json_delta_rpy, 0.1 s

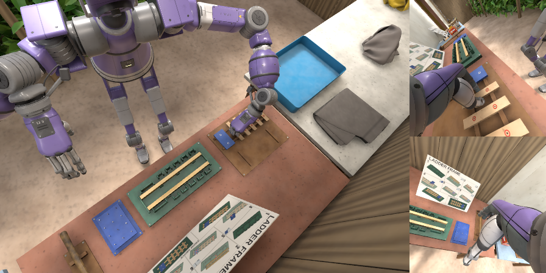R 431 -219 1182, 0 0 -100, 100 0 0, 96, tips 15 -12 123, 21 106 124, 4 106 125, -13 107 122. L 407 343 824, 0 0 -100, -26 97 0, 5, tips 15 -32 125, 15 -60 126, 7 -44 69, -10 -41 60. Base. Camera 754 -46 1770, -36 24 -90, 41 91 8

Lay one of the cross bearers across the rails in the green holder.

{"left": {"position": {"x": 0.0, "y": 0.0, "z": 10.0}, "grip": 0.00}}
